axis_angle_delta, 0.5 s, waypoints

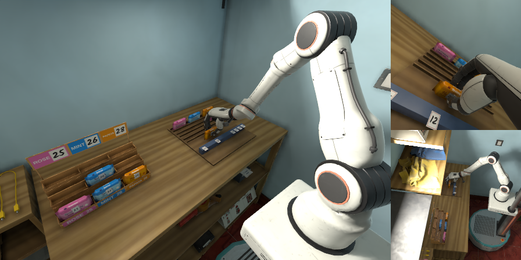R 690 -122 875, 23 2 -97, 97 10 23, 23, tips 21 44 177, 34 88 178, 9 89 178, -14 57 94, -30 56 84. Base. Camera 56 459 1493, 65 -48 -59, -57 -82 4

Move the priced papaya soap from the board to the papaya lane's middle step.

position: 0.0 0.0 0.0; rotation: 0.16 0.97 0.16 0.4; gripper: 0.4; thumb: 0.0 1.0 -0.2; index: -0.1 -0.4 -0.1; middle: 0.0 -0.5 -0.2; ring: 0.0 0.0 -0.4; little: 0.1 0.0 -0.3
base: 0.0 0.0 0.0
